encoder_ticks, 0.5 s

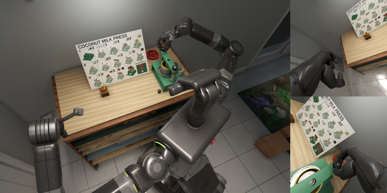R joints 96 78 -72 109 83 -77 25, 456 -370 215, 0 0 -100, 99 14 0, 25, tips 14 28 124, 24 67 125, 6 69 125, -10 43 56, -22 42 51. L joints 116 80 -70 112 97 -95 24, 373 369 320, -1 0 -100, -98 18 1, 21, tips 17 -22 107, 17 -72 108, 6 -43 74, -10 -40 66, -22 -39 60. Torso joints 296. Base. Camera -56 354 977, 37 -41 -83, -73 -69 1
3146,2930,1233,3291,2996,1168,2328,25,14,28,124,24,67,125,6,69,125,-10,43,56,-22,42,51,3373,2958,1253,3322,3147,965,2320,21,17,-22,107,17,-72,108,6,-43,74,-10,-40,66,-22,-39,60,296,0,0,2048

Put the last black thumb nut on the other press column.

3236,2763,1118,3310,2775,779,3097,10,16,47,118,23,57,123,6,59,121,-11,43,56,-21,41,51,3375,2956,1254,3321,3148,962,2321,21,17,-22,107,17,-72,108,6,-43,74,-10,-40,66,-21,-39,60,296,0,0,2048
